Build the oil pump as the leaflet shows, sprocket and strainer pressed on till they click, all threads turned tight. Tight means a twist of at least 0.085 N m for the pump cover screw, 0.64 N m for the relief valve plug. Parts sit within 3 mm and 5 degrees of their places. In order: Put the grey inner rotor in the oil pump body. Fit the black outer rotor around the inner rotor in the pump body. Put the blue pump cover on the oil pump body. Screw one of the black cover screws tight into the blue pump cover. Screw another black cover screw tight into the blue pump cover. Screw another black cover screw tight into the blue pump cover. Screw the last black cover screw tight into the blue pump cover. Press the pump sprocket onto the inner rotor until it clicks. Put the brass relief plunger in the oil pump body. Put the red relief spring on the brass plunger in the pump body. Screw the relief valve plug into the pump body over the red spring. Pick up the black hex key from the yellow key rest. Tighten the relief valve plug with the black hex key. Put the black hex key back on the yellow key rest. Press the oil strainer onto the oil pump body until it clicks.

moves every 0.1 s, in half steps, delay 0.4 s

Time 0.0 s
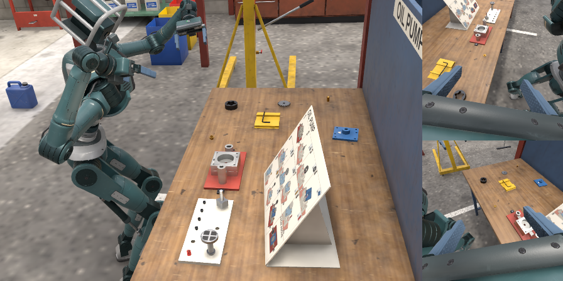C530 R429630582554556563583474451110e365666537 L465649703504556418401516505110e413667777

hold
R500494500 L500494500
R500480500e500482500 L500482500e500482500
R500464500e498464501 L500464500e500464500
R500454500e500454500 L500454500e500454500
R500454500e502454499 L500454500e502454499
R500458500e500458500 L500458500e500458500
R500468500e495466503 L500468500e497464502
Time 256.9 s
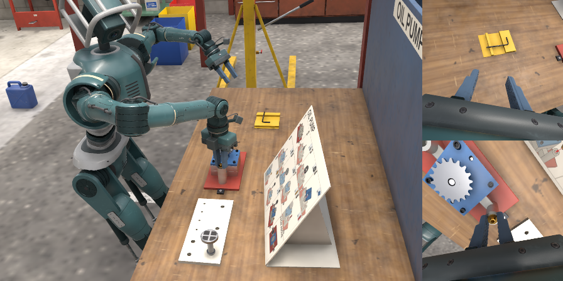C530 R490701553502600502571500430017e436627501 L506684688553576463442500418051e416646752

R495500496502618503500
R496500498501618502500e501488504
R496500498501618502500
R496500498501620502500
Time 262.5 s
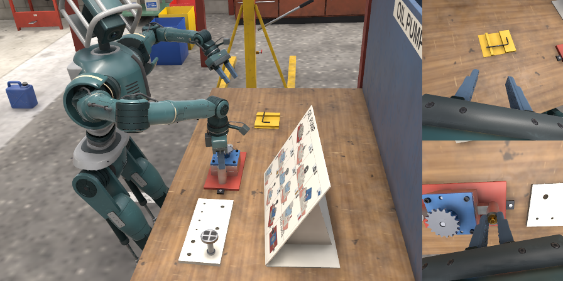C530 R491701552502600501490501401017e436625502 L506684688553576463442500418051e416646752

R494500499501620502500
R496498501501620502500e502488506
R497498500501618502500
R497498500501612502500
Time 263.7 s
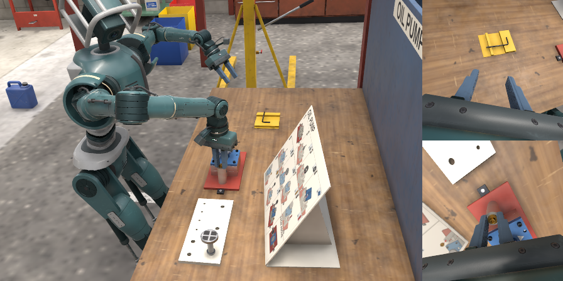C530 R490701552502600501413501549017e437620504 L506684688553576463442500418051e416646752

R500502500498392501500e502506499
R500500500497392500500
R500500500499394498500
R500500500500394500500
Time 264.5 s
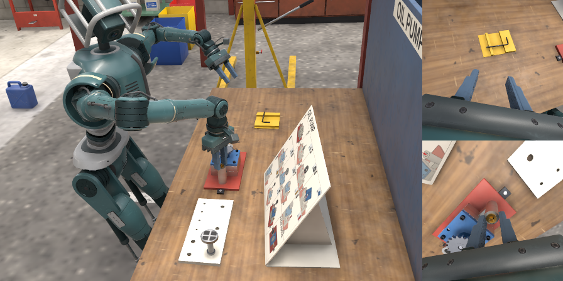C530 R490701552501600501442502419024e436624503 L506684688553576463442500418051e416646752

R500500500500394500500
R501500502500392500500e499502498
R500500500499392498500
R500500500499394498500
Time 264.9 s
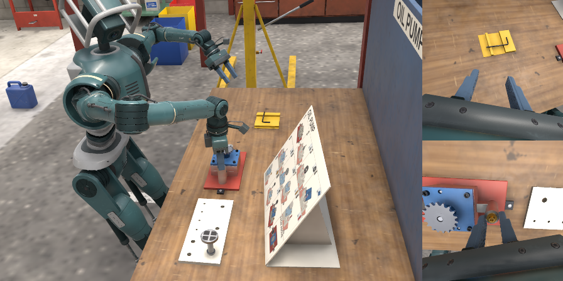C530 R490701552501600501519501402024e436625502 L506684688553576463442500418051e416646752

R500500500500394500500
R500500500500394500500
R500500500499394498500e499502498
R500500500499392498500
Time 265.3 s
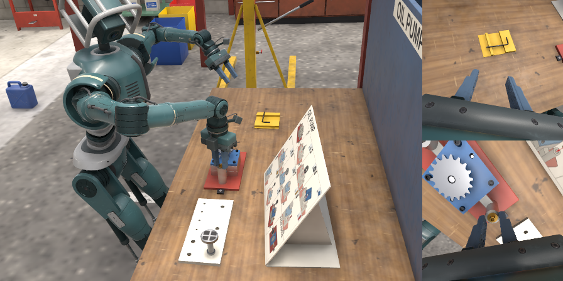C530 R490701552502600501585499447024e436627501 L506684688553576463442500418051e416646752

R500500500498392501500
R500500500498394501500
R500500500500392500500e500502500
R500500500500408500476
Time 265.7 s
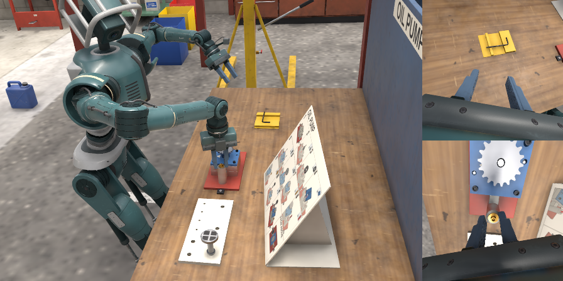C530 R490701552502600501597498525024e436629501 L506684688553576463442500418051e416646752

R500500500500486500500
R500500500500566500500
R498500497500606500500e497490500
R498500497500612500500
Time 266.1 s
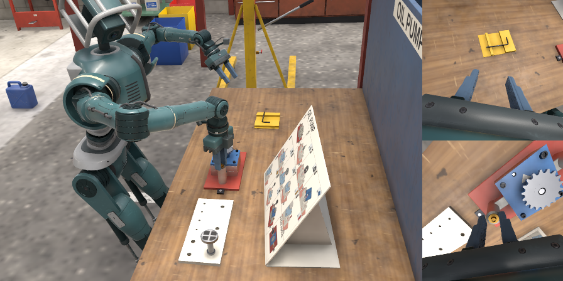C530 R490701552501600501549498587024e436630501 L506684688553576463442500418051e416646752

R498500497501614502500
R498500497501612502500
R498500497501612502500e498488501
R498500497500614503500
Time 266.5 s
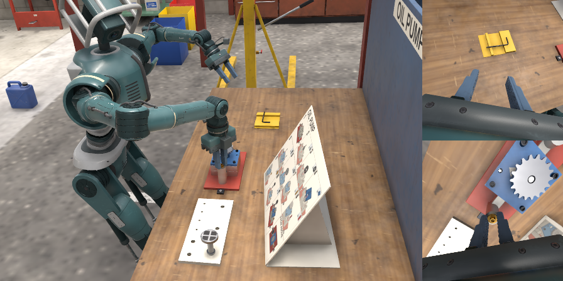C530 R490701553502600501583498556017e436629501 L506684688553576463442500418051e416646752

R498500497500614503500
R497500495500614503500
R497500495500614503500e500488503
R495500496500614503500
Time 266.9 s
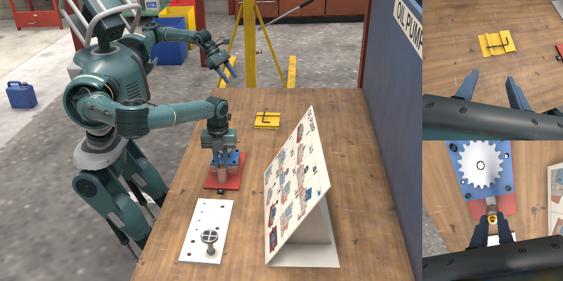C530 R490701553502600502597499475017e436628501 L506684688553576463442500418051e416646752

R496500498500614503500
R496500498501612502500
R496500498501612502500e500488503
R496500498501614502500
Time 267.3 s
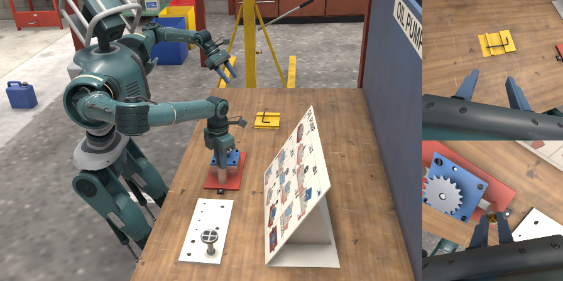C530 R490701553502600501546501411017e436627502 L506684688553576463442500418051e416646752

R496500498501614502500
R496500498501614502500e501488504
R496500498501614502500
R496500498501614502500
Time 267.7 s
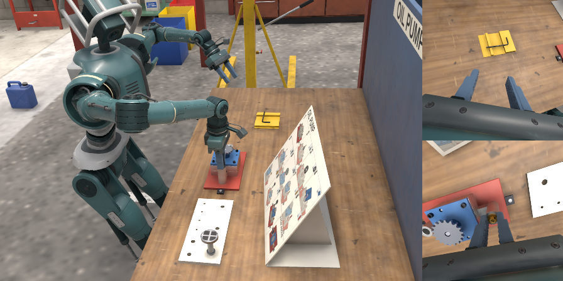C530 R490701552502600501465502406017e436625502 L506684688553576463442500418051e416646752

R496500498501614502500e502490506
R496500498501608502500
R496500498501568502500
hold
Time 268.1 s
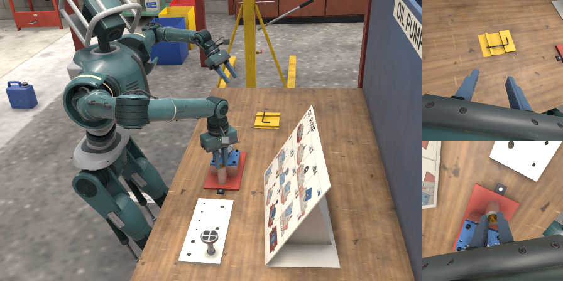C530 R490701552502600501406502465017e437623503 L506684688553576463442500418051e416646752

R497500500
hold
R497500500498504501513
hold
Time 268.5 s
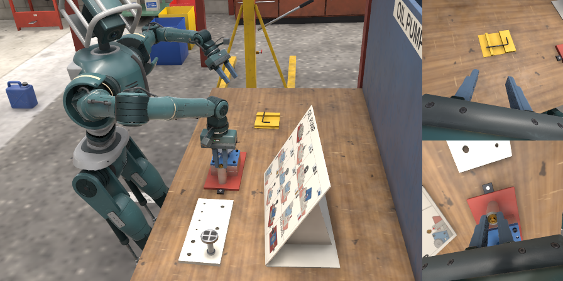C530 R490701552502600501403501523017e436621504 L506684688553576463442500418051e416646752

R498498501500502500500
hold
R500500500
hold
hold
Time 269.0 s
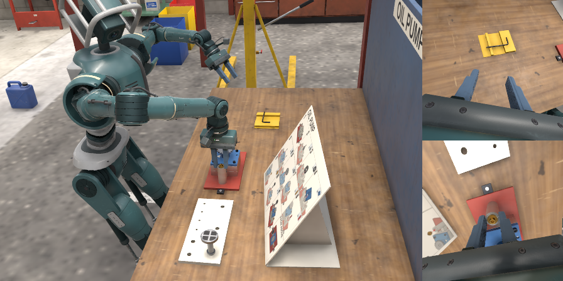C530 R490701552501600501403501525028e437621504 L506684688553576463442500418051e416646752

hold
R499484496498494501503 L510502493500510500495
R496468491496486501506 L520506483499520498492
R492468479490470500500 L535518473499534498500
R485478469484454499500 L545530466496546498496
R486482463482444498500e480482492 L551536462496554498500
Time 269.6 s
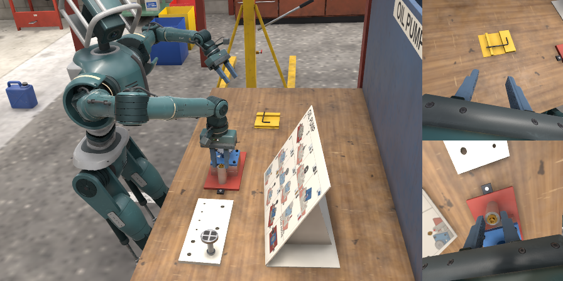C530 R490701552501600501403501525030e436621504 L506684688553576463442500418051e416646752

R485484462480444499504e479488491 L550538460498556497496
R484482463480442499500e473508480 L552538459498558497500
R486484463482442498504e467514474 L551538462496556498497
R488486462481442494500 L553538460496556498500
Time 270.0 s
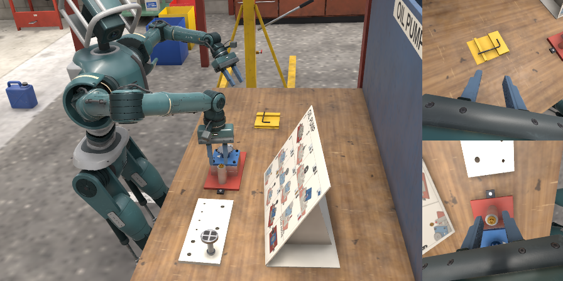C530 R488695548502600494400503503036e433618502 L513688682543575450424500435039e427643751

R488486465483442490503 L552538463496556498496
R487486468485444489500 L548536467496552498500
R489486466486442488503e435536463 L541536471497546500500
R490486468488442486500 L529534482497530500500
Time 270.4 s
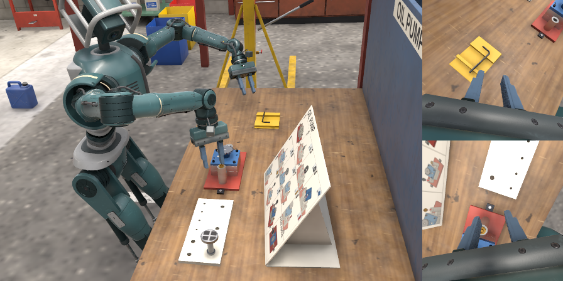C530 R485691539509598481409501460044e427618498 L524696673518573435404500472032e448641742

R488486469489442484503 L518528490499516498500
R488482472492442481500 L506516498
R489484474495444482503 L501504502500502500497
R489484474496442481500 L501500502500500500500
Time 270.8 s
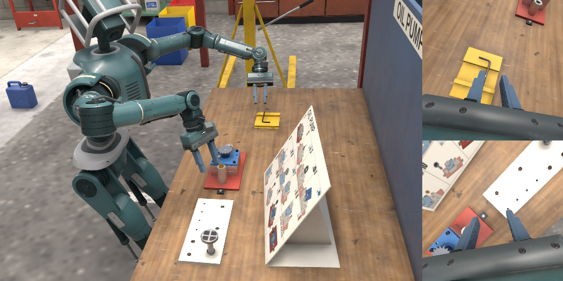C530 R482688531528593477435501424050e414623491 L534705666491571430401499512028e469647724

R489484474496442481503
R488486476497446482500
R488488479501452484500
R491490484501462487500
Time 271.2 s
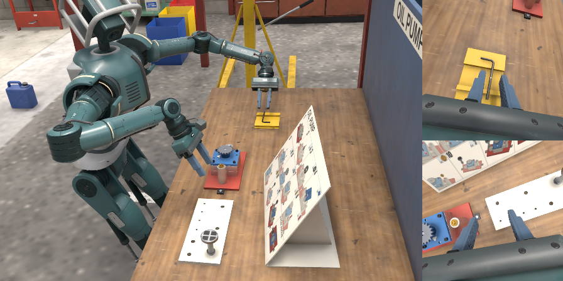C530 R479685525548587488474501404056e393635485 L536708664485570430402500520025e474650718

R495494489500474490500
R498496494501486494500
hold
hold
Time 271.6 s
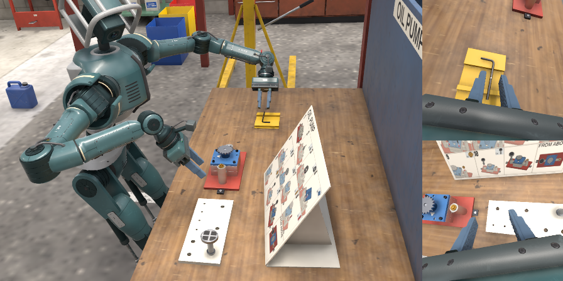C530 R477681519560579509514501401059e374648486 L536708664486570430402500520025e474650718

hold
L498514494500500500497
L495528486
L495534486
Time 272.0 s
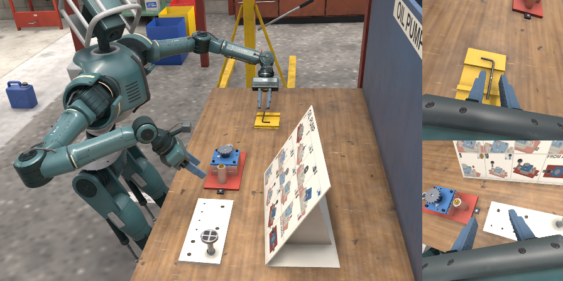C530 R476680518562576517527500404059e370651487 L537708664486570430402500520025e474650718

L498532490
L499528496502500499500
L500522500
L500512500
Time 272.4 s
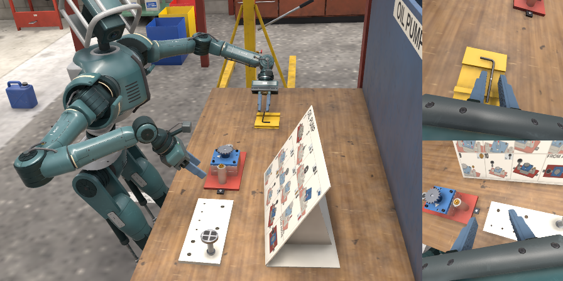C530 R476680518562576517526500404059e370651487 L536712663486570430402500520022e474651718

L500504500
hold
L500500500500500500478
hold
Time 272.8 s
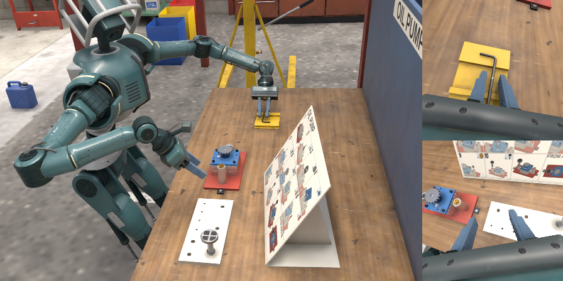C530 R476680518562576517526500404059e370651487 L536718662486571431402500520022e474654716

hold
hold
hold
hold
hold
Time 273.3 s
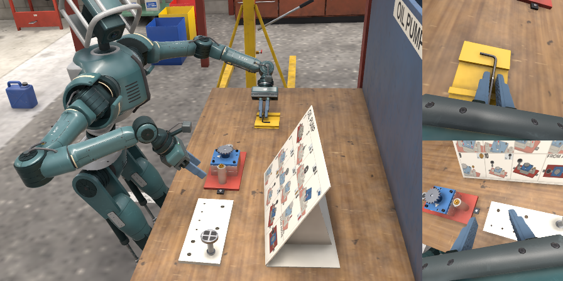C530 R476680518562576517526500404059e370651487 L536718662486571431402500520008e474654716

hold
R502498513505506507497 L500478500
R506494533509512513500 L497454495500498503500e498472511
R511494554515520519495 L480444472501490512500e492460520
R515498570522528524492 L461444444503480518500
R517500581526532526500e586436494 L449452424503472525500
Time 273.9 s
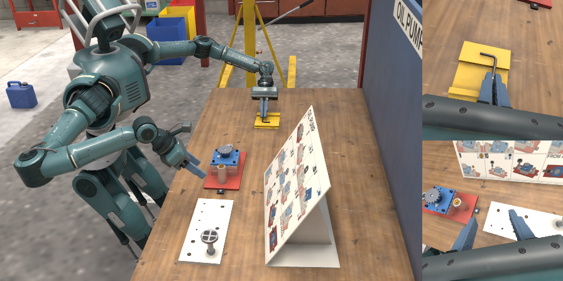C530 R476680518562577517526501403059e370651487 L536718662486571431402500520004e474654716

R518498585528534527494e586428501 L444460417501468529500
R519500589532536524500 L442466414499466530500
R520498588534536520494 L442470414498466528500
R521496590538536515500 L441468412496466529500
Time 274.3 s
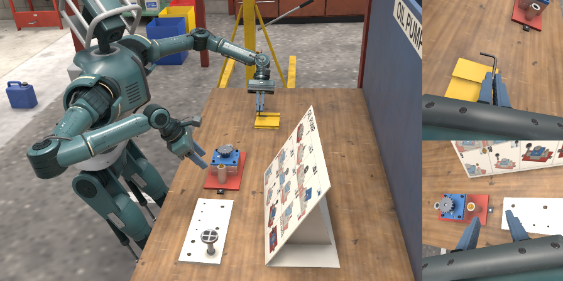C530 R479679531552583518508517402048e382643485 L530706653487571430401491509004e472647721

R521496590538536512495 L440466410493468529500
R523496589539534510500 L442466411491468529500
R525496588539534507495e553478519 L444468413491466529500
R524494583538532502500 L442468411488466528500
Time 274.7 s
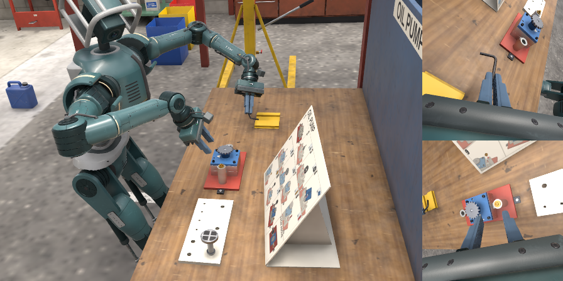C530 R483679551544586527477539411036e400630486 L517698634490568427406469484004e470640723

R522494573534528500500 L444466410487466526500e518450460
R516496555526522499500 L449468416487468524500e520440449
R511496536519516499500 L454472424486472522500e518436441
R505496518 L464478442487478516500e512448448
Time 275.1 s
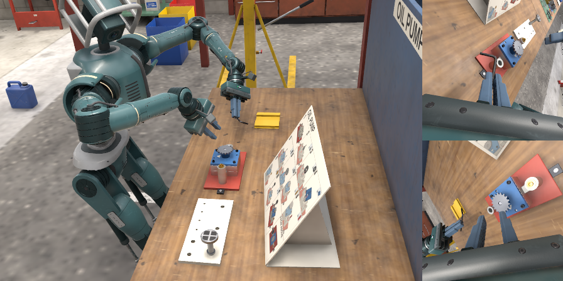C530 R488678571547579539453560435026e414624491 L504691614495561421422448465004e472635720

R502500506 L476484463492484510500
R500500500502500499500 L489492481496492505500
hold
hold
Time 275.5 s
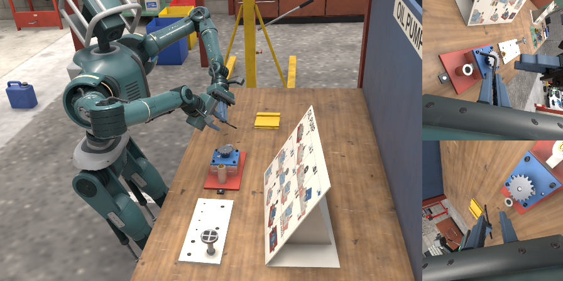C530 R492678582553572545445570454026e422623494 L493684596504552415441432456004e476622709

hold
R510506510500502500495
R518514522500504500494
R522520524
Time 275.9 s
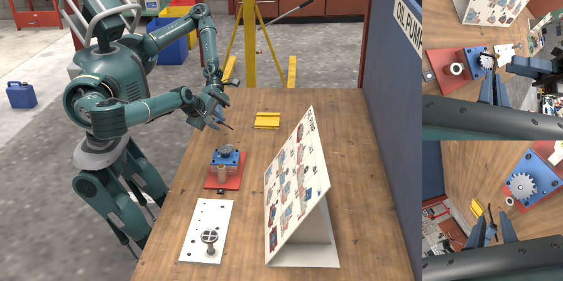C530 R492678582553571546446570454026e423624494 L491683592507550414446429454004e477618704

R518520519
R515520514
R512516511
R507510507
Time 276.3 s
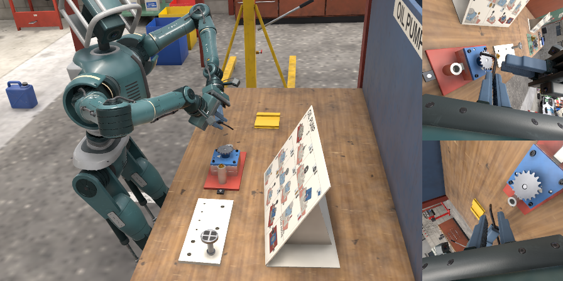C530 R494680585554571545445570455020e426624496 L491683592507550414446429454004e477618704

hold
hold
R500500500500500500480
hold
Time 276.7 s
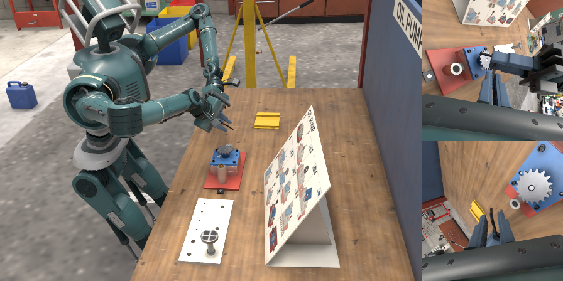C530 R498684588554571545445570456020e432626499 L491683592507550414446429454004e477618704

hold
hold
hold
hold
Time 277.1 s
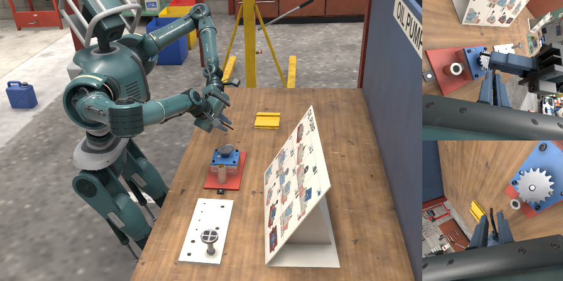C530 R498684588554571545445570456013e433626499 L491683592507550414446429454004e477618704

hold
hold
L500500500500500500520
hold
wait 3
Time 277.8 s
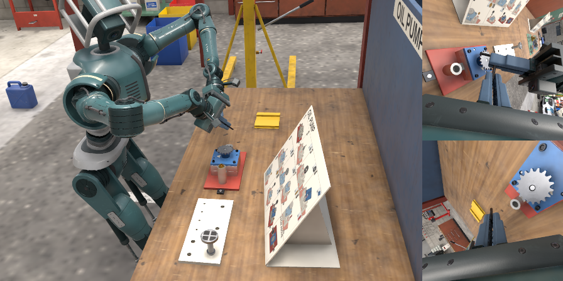C530 R498684588554571545445570456004e433626499 L491683592507550414446429454004e477618704

hold
L499494508
L496484525
L496474547
L496464564
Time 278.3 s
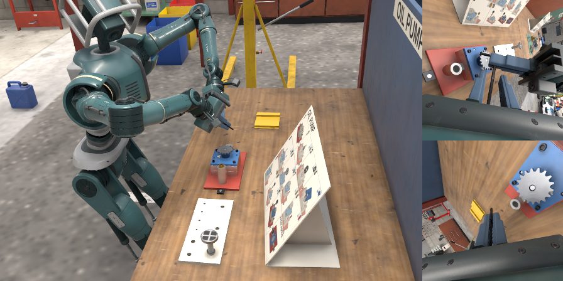C530 R498684588554571545445570456004e433626499 L491683592507550414446429454024e477618704

R498502494497496502500 L493458571
R495502482493490507500 L492458569
R491504470488484514500 L495466559
R489506459481476518500 L498476543
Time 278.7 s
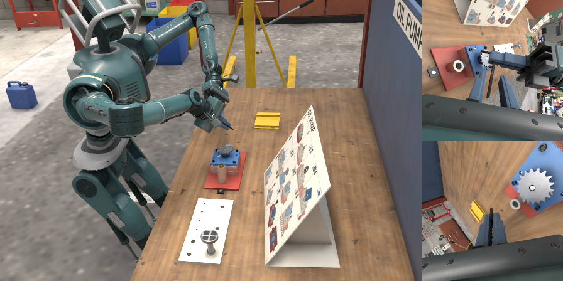C530 R498684588554571545445570456004e433626499 L490680598507550414446429454024e473616710

R484508450475470520500 L498486526
R483508444472468522500 L500494510
R481508442469466522500e506488508
R481508442468464520500e508484511
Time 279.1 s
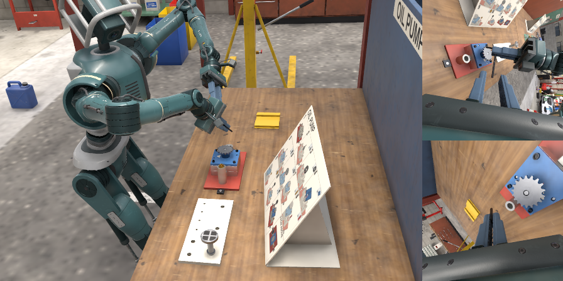C530 R496684585547576545444565448004e431624499 L489671613507550414446429454024e461614725

R481506442467466519500
R483504441466466514500
R486504442466468511500
R489504446470470509500 L500500500
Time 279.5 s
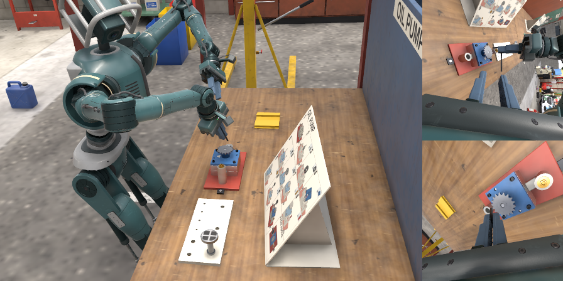C530 R493686573523590536451543424004e430621499 L489669616507550414446429454024e458614728

R492504457475476506500
R494502470481484504500
R496500481488490504500
R500500493496496501500
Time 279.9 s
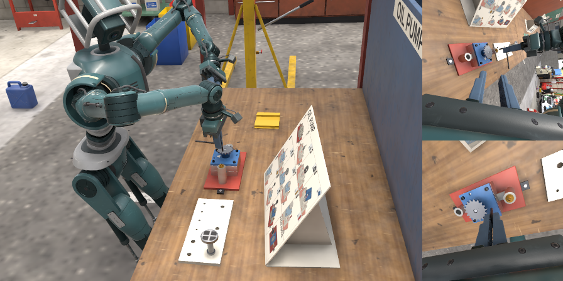C530 R489687560506599515470516406004e431619501 L489669616507550414446429454024e458614728

hold
R500500500
R500500500500500500500
R500502500
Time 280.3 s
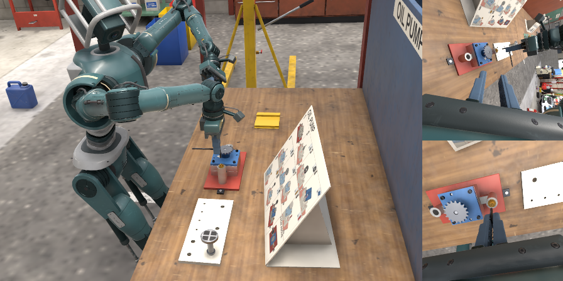C530 R487688552501600501483501401004e432617502 L489669616507550414446429454024e458614728

R500508500
R498510501
R500510503
R500510503
R500512500
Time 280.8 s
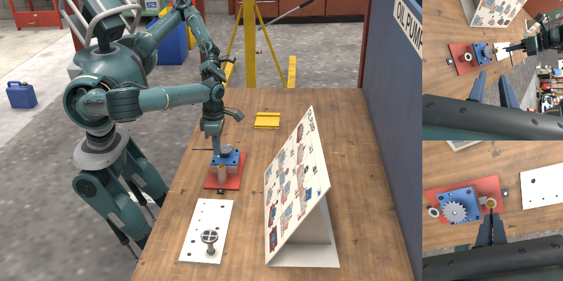C530 R488688552501600500484500401004e432617502 L489669616507550414446429454024e458614728

R500510500500500503500
R501510502
R501510502
R500510500
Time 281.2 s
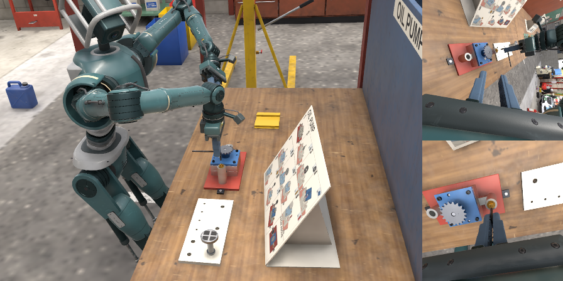C530 R487690553501600500483500401004e433618502 L489669616507550414446429454024e458614728

R500508500
R500506500
R500506500
R500504500
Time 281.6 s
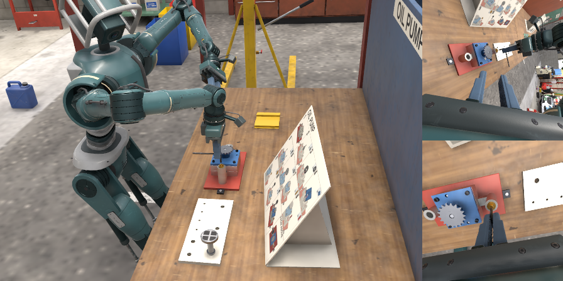C530 R488692553500600500483500401004e434619503 L489669616507550414446429454024e458614728

R500504500
R500506500
R500500500
hold
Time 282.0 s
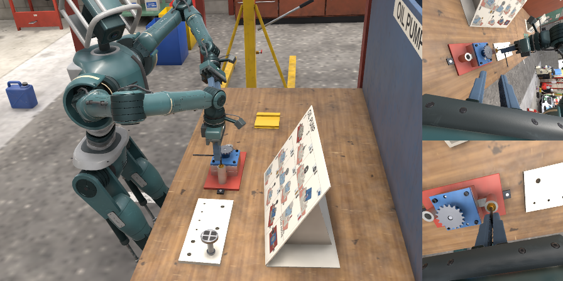C530 R488694553500600500483500401004e435619503 L489669616507550414446429454024e458614728

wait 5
R498500501
R498502501
R498504501
R498506501
R497508500
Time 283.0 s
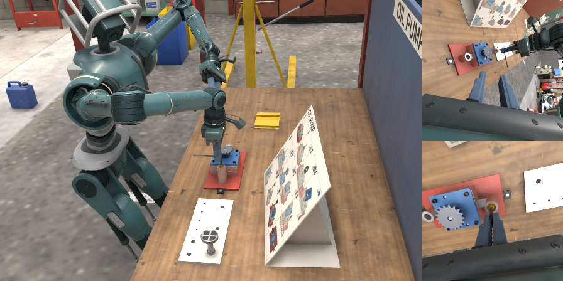C530 R488694553500600500483500401004e435620503 L489669616507550414446429454024e458614728

R498508501501508502500
R498508501501518502500
R497508502501524502500
R498508501501524502500
R500508503500522503500
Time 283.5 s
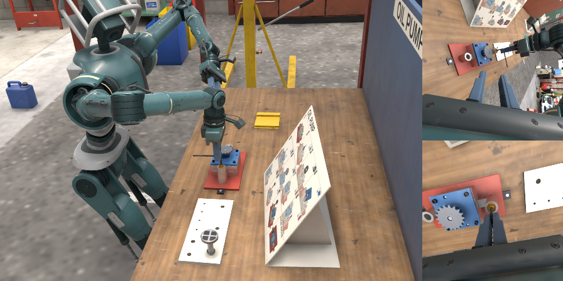C530 R488694553501600500483500401004e435620503 L489669616507550414446429454024e458614728

R500508503500524503500
R498508501501524502500
R497504502500524500500
R498502501500522500500
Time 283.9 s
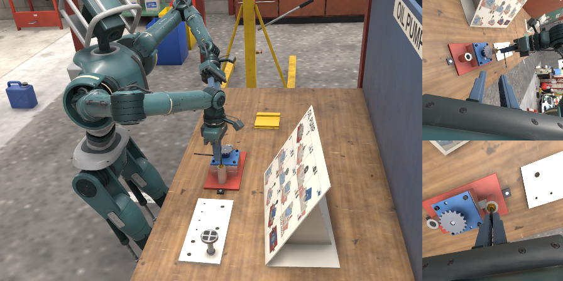C530 R488694553501600500468501405004e435619503 L489669616507550414446429454024e458614728

R500502503500522503500
R500502503500524503500
R500500500500496500500
hold
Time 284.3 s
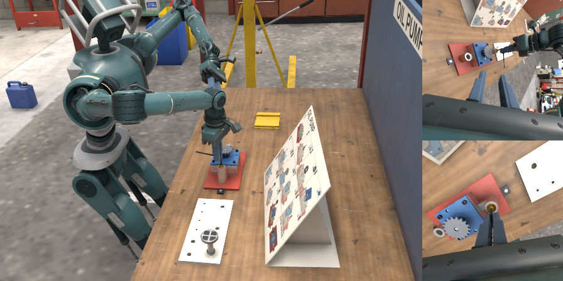C530 R488695554501600500452500412004e435619503 L489669616507550414446429454024e458614728

hold
hold
hold
R500500500500508500500
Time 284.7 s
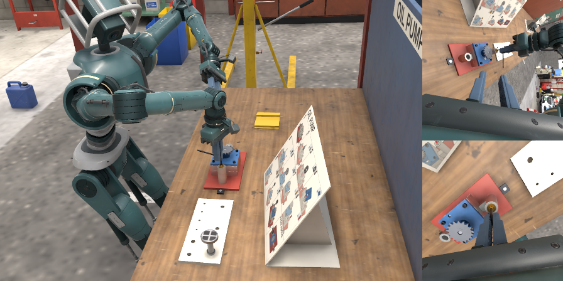C530 R488695554500600500446500416004e435619504 L489669616507550414446429454024e458614728

R501500502500518500500
R501500502500522500500
R501500502500524500500
R501500502500524500500
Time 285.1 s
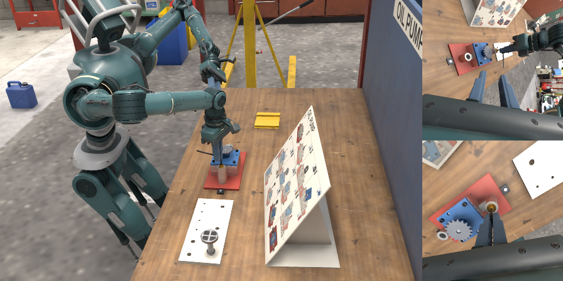C530 R488695554500600500447500415004e435619504 L489669616507550414446429454024e458614728

R501500502500524500500
R500500500500518500500
R500500500
hold
